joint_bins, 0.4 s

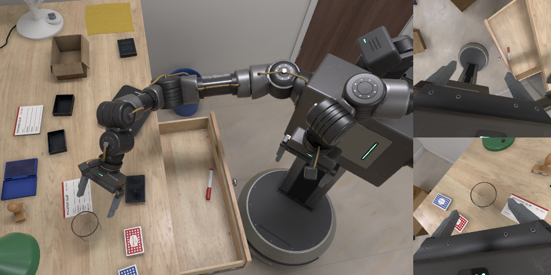R joints 71 55 -39 71 -74 -25 87, 701 -525 293, 68 4 -74, 2 -100 -3, 110. L joints 160 -10 -118 87 -42 70 -158, 381 -70 524, 0 0 -100, 0 -100 0, 110. Torso joints 693. Camera 861 -81 1276, -47 -26 -84, -56 83 5

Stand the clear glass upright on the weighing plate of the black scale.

132 124 126 121 129 126 124 255 128 128 127 127 128 129 127 255 127
